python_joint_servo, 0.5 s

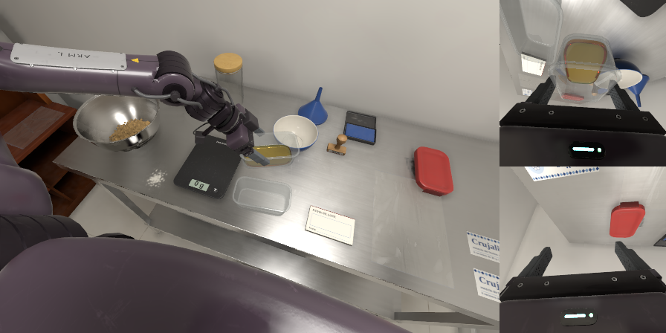R joints 20 104 -28 116 -46 -20 112, 508 -492 1097, 62 -25 -75, 15 97 -20, 110. L joints 111 61 -124 119 -34 7 83, 484 119 1046, 26 -55 -79, 91 42 1, 90. Torso joints 813. Camera 122 23 1511, 52 19 -83, 34 -94 0
right.servo_j([0.341, 1.808, -0.486, 2.020, -0.806, -0.353, 1.957])
right.gripper.move(0.110)
left.servo_j([1.936, 1.065, -2.160, 2.070, -0.598, 0.123, 1.441])
left.gripper.move(0.090)
torso.move(0.813)

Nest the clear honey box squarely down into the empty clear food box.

right.servo_j([0.474, 1.194, -0.422, 1.674, -0.990, -0.541, 1.588])
left.servo_j([1.898, 1.166, -2.154, 2.229, -0.650, 0.177, 1.215])
left.gripper.move(0.084)
